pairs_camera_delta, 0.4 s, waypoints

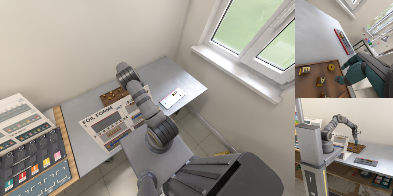R -63 -84 869, 1 54 84, 91 34 -23, 13, tips 13 21 105, 13 57 105, 5 36 62. Base. Head -34 58. Camera 765, 0 -54 -84

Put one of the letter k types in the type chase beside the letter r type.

position x=-57 y=+6 z=+16 rotation rx=+0.0 ry=-3.2 rz=-4.2 grip=-1 thumb thumb_x=-1 thumb_y=+1 thumb_z=+0 index index_x=+0 index_y=+0 index_z=+0 middle middle_x=+0 middle_y=+0 middle_z=+1
